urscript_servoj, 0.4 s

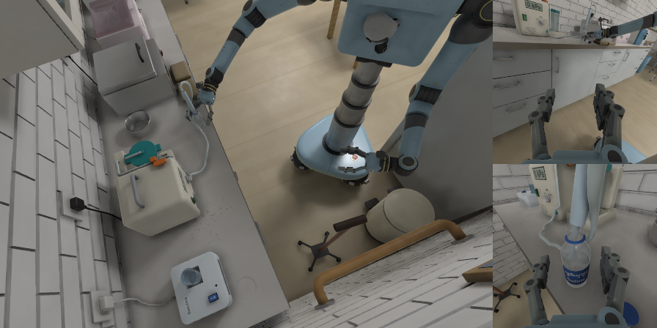R joints -15 58 72 -1 21 -122, 481 -636 848, 96 3 -29, 4 -100 1, 84. L joints 7 -2 81 79 -81 94, 433 2 812, 13 -98 -17, -98 -16 12, 68. Torso joints 445. Camera 983 -83 1762, -37 -26 -89, -39 92 -10
servoj([-0.2674, 1.0178, 1.2483, -0.0113, 0.3599, -2.1356]) # right
rq_move(50) # right
servoj([0.1212, -0.0352, 1.4073, 1.3704, -1.4177, 1.6384]) # left
rq_move(89) # left
set_torso([0.445])

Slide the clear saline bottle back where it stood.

servoj([-0.2737, 1.0220, 1.2427, -0.0047, 0.3708, -2.1264]) # right
rq_move(148) # right
